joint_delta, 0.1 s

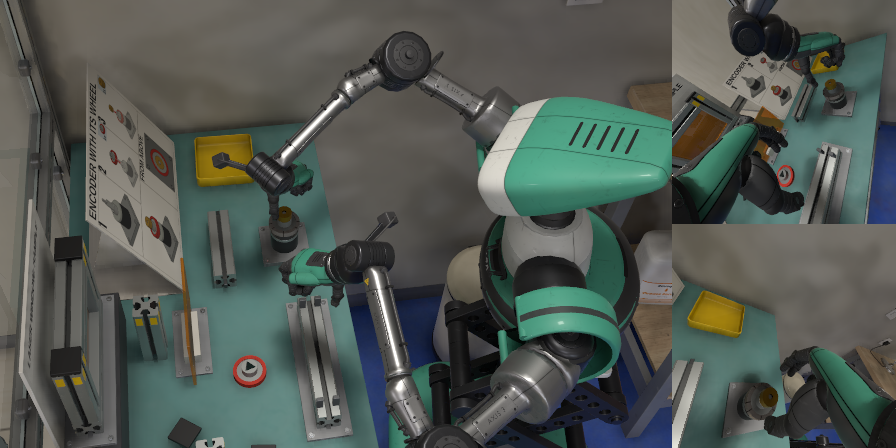R joints 127 21 -124 82 107 -109 157, 511 -183 154, 0 -1 -100, -32 -95 1, 68, tips 15 6 124, 24 88 126, 6 88 125, -10 41 66, -21 39 60. L joints 102 51 -76 125 76 -77 46, 440 66 204, 0 0 -100, -87 50 0, 68, tips 15 -5 124, 24 -88 126, 6 -89 126, -10 -40 66, -22 -39 60. Torso joints 240. Base. Camera 437 942 1502, -2 -62 -78, -100 -2 4

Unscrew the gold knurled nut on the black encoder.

R486495501486509501527499t500500500m500500500r500500500l501500500 L500502501501500500500501t500500500i500500500m500499500r500500500l501500500 B500500500
